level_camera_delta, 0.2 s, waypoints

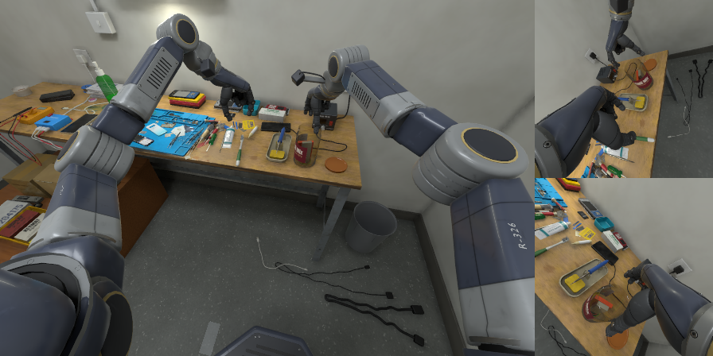R 146 363 607, -2 100 0, -10 0 100, 96, tips 15 -11 123, 22 105 124, 4 98 126, -10 40 66, -21 39 60. L -84 320 566, 0 100 0, -89 0 -46, 30, tips 15 -16 124, 15 -78 126, 7 -44 74, -10 -40 66, -21 -39 60. Camera 547, 0 73 69, 100 0 0

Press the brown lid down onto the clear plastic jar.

R500500500t500498499i502501501m501508499r500500499l500500500 L500500500500500500499t500500500i500500500m500500500r500500500l500500500
